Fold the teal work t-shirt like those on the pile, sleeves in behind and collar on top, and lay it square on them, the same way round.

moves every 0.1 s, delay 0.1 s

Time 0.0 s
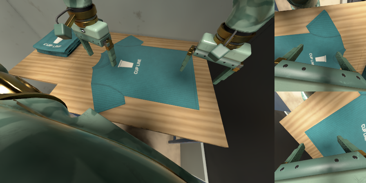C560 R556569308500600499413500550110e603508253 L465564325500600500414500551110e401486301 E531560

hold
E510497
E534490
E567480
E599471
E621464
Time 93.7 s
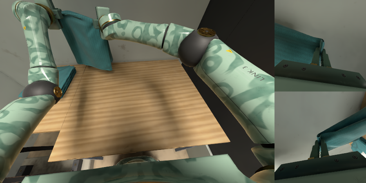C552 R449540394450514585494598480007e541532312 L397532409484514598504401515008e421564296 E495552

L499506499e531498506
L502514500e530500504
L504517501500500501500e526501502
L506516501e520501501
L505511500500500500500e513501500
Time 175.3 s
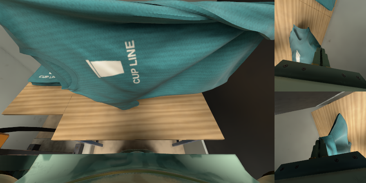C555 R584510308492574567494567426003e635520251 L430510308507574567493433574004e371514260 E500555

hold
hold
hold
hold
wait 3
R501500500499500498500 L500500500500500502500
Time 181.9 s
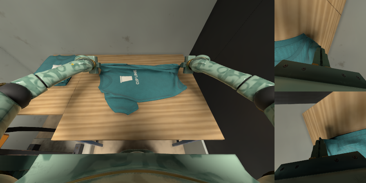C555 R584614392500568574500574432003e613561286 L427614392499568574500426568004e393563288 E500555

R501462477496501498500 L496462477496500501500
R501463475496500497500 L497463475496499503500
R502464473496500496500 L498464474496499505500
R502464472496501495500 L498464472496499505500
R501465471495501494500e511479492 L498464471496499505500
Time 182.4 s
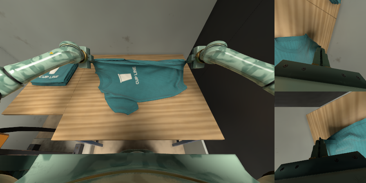C555 R584594378504572569504569428003e622552279 L426594378495572569504431572004e383553283 E500555

R500465469495501494500e511479491 L499465470496500506500e489478493
R501466469496501495500e510481490 L499466469495500506500
R501467468496501495500 L499466468495499505500
R501467468495501495500 L499467468495499505500
R501467468495501495500 L499467469496499505500
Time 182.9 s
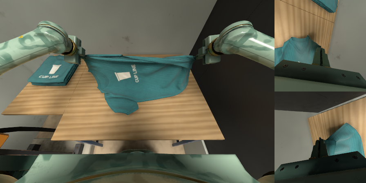C555 R584575361511576563509563423003e627542274 L426575361488577563510437577004e378542279 E500555

R500467468495501495500 L499467469496499505500
R501467468496501495500 L499467468496499505500
R501467467496501495500 L499467467496499504500
R501468466495501496500 L500467467496498504500
R500469466495501496500 L499468467495498504500
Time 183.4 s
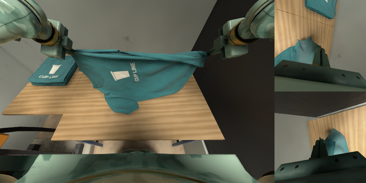C555 R584558344518580558513556418003e630533269 L426558344482579558513443581004e376532275 E500555

R500469466496502496500 L499469466495499504500
R500470466496502496500 L499470465496499504500
R501471464496501496500 L499470465496499504500
R501472464496501496500 L499471464496499504500
R501473464 L500472463
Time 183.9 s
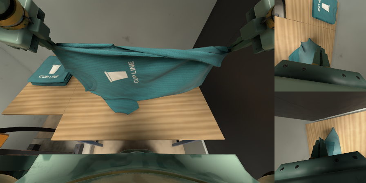C555 R584542325524582553515550415003e631522264 L426541325476582553515450585004e375518270 E500555

R500474463 L499474463
R500477465e503481479 L499477466e496476477
R501481470e502481479 L499481470e498479478
R501486477e501486483 L500486477
R501491484e500491489 L499490484
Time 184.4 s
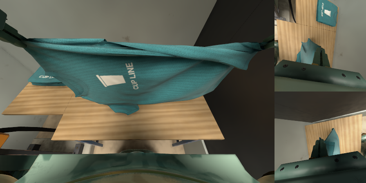C555 R584530308525582552515550415003e632513255 L426530309475582552515450585004e373507259 E500555

R501495492 L499495492
hold
hold
hold
hold
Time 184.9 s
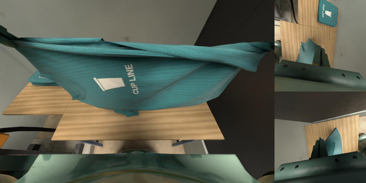C555 R584529306525582552515549414003e632513253 L426529306475582552515451586004e373506258 E500555

hold
hold
hold
hold
hold
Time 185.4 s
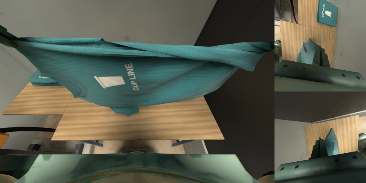C555 R584529306525582552515549414003e633513253 L426529306475582552515450586004e373506258 E500555

hold
hold
hold
hold
hold
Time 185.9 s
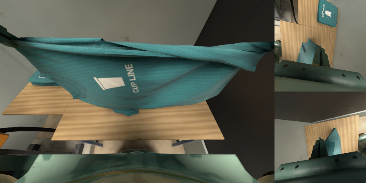C555 R584529306525582552515549414003e633513253 L426529306475582552515450586004e373506258 E500555

hold
hold
hold
hold
hold
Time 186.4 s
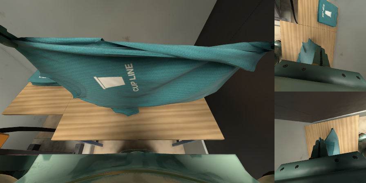C555 R584529306525582552515549414003e633513253 L426529306475582552515450586004e373506258 E500555

hold
hold
hold
hold
hold
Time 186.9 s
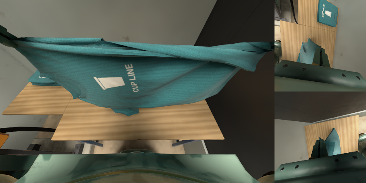C555 R584529306525582552515549414003e633513253 L426529306475582552515450586004e373506258 E500555

hold
hold
hold
hold
hold
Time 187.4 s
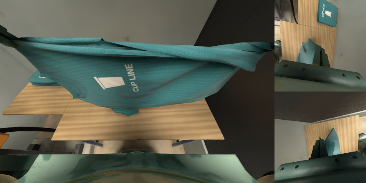C555 R584529306525582552515549414003e633513253 L426529306475582552515450586004e373506258 E500555

hold
R501512539501499501500 L500513539501500499500e503509517
R501527579502499503500e492517537 L500528579502500497500
R502542604503499505500e490525542 L500543603503501495500
R502549610507498506500e487532544 L499551608507502494500
R502554602510498507500 L498556601509502493500
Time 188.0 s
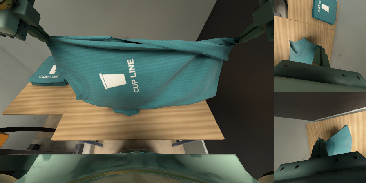C555 R584543340519583552512551415003e627522271 L426543340480583553512449585004e378520276 E500555

R503558593510498507500 L499559593510502492500
R503561584511498507500 L499562584511502493500
R503563575512499507500e480535525 L498563574511502494500
R503564561512499506500 L498564561512501494500
R503565549511499506500 L498566549512500494500
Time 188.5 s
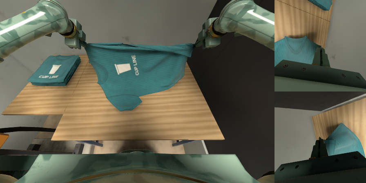C555 R584577387506575565506565424003e615542288 L426577387493576565506435576004e391544291 E500555

R502565535510500505500 L499566535510501494500
R502563523508501504500 L499563523508501495500
R502560511505500503500 L498560510506500497500
R502557503504500501500 L498557502
R502549500 L499549499503500500500
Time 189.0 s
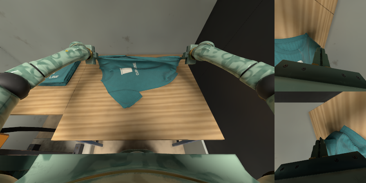C555 R584611401499567574500574433003e605560293 L426611401500567575500425567004e400562294 E500555

R502540499503501499500 L499540499503500501500
R502529499 L499530499
R501521499 L499521499
R502512499 L499511499
hold
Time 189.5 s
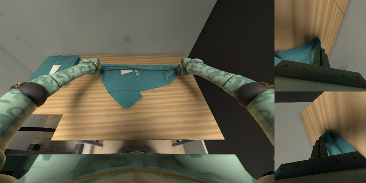C555 R584628401500565576500576435003e600567293 L426628402500565576501424565004e405569294 E500555

L499500499
hold
hold
hold
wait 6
B503500500
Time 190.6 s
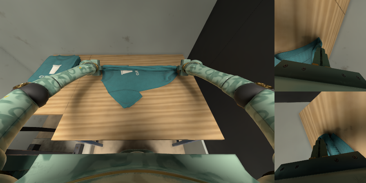C555 R584629401500564576500576436003e600567293 L426629401500564576501424564004e406570294 E500555

B507500500
B510500500
B514500499
B517500499
B518500499
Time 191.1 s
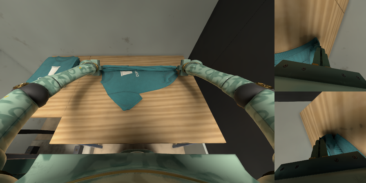C555 R584629401500564577500577436003e600568293 L426629402500564576501424564004e406570293 E500555

B520501499
B521501500
B520500500
B519500499
R502499499 B518500499
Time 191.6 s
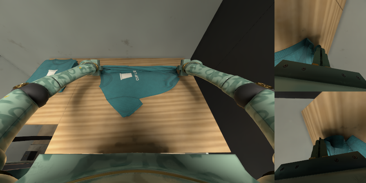C555 R584629401500565576500576435003e600567293 L426629401500565576501424565004e406570294 E500555

B516500500
B512500500
B509500499
hold
hold
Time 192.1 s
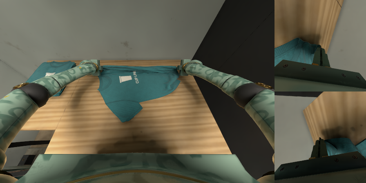C555 R584629401500565576500576435003e600567293 L426629401500565576501424565004e406570293 E500555

hold
hold
hold
R500499500500500500500 L500499500
R500499499 L500499499
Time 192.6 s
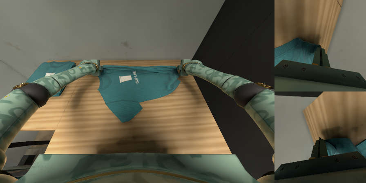C555 R583629401500565576500576435003e600567293 L426629401500565576501424565004e406570294 E500555

hold
hold
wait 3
R502499500500500500535 L499499500500500500540
L499499500500500500540
L500500500500500500540
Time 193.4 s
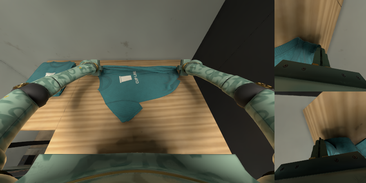C555 R584629401499565576500576435027e600567293 L425629401500565576501424565022e406570294 E500555

L501500499500500500518
hold
hold
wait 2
R500499499
R500495497 L500495497
